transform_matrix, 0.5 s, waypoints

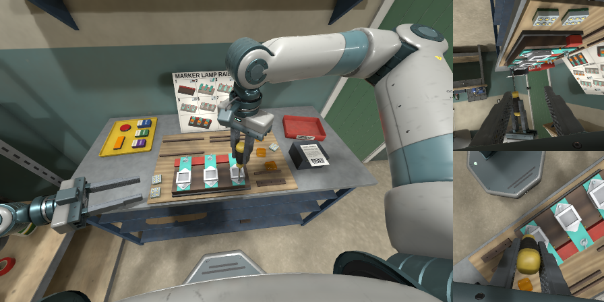R 417 -84 212, -2 -2 -100, 70 71 -3, 29. L 374 239 155, 33 -91 -26, 94 34 0, 54. Base. Camera 131 -7 574, 65 -7 -75, -11 -99 0
right matrix: -0.710 0.704 -0.021 0.417 0.704 0.710 -0.016 -0.084 0.003 -0.026 -1.000 0.212; gripper: 0.029
left matrix: -0.094 0.939 0.331 0.374 0.243 0.344 -0.907 0.239 -0.966 -0.005 -0.260 0.155; gripper: 0.054
base: 0.000 0.000 0.000

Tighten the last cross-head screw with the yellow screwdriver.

right matrix: 0.426 0.904 -0.019 0.419 0.905 -0.426 0.019 -0.087 0.009 -0.025 -1.000 0.209; gripper: 0.020
left matrix: -0.094 0.939 0.331 0.374 0.243 0.344 -0.907 0.239 -0.965 -0.004 -0.260 0.155
